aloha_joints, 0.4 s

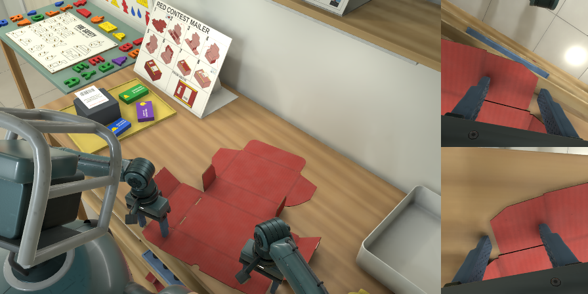R joints 55 54 -69 116 70 -88 56, 391 -210 15, 1 7 -100, -2 100 7, 66. L joints 62 40 -79 115 69 -88 75, 380 115 16, 0 -8 -100, -3 100 -7, 66. Torso joints 338. Base. Camera -129 -414 997, 62 38 -69, 52 -85 0
[1.085, 0.690, -1.381, 2.003, 1.208, -1.538, 1.304, 0.60, 0.951, 0.942, -1.204, 2.021, 1.222, -1.527, 0.986, 0.60, 0.338, 0.000, 0.000, 0.000]

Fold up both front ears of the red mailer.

[1.088, 0.651, -1.383, 1.988, 1.204, -1.548, 1.317, 0.60, 0.953, 0.910, -1.208, 2.032, 1.214, -1.541, 1.022, 0.60, 0.338, 0.000, 0.000, 0.000]
